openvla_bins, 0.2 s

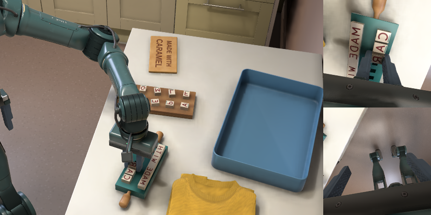R -354 56 1036, -4 69 72, -80 41 -44, 110. L -72 145 1358, -4 69 72, -93 -29 22, 21. Camera 1120, 4 -70 -72

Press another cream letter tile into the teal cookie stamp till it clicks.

128 128 128 128 128 128 255 128 129 129 128 128 128 27
